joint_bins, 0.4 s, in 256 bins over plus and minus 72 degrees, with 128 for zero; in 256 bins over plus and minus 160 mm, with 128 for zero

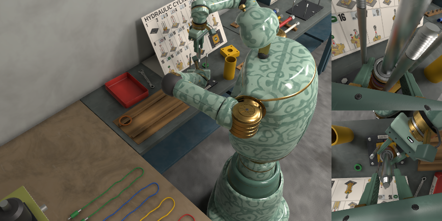R joints 106 59 -82 122 -122 124 35, 405 -251 243, -1 0 -100, 24 97 0, 30. L joints 101 -11 -124 95 11 -35 -64, 403 -250 99, 31 -81 -50, -94 -35 0, 47. Torso joints 310. Base. Camera -11 1058 1271, 29 -62 -73, -92 -39 -4

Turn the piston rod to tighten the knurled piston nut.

121 128 136 129 122 134 212 68 128 128 128 128 128 128 128 86 128 128 128 128
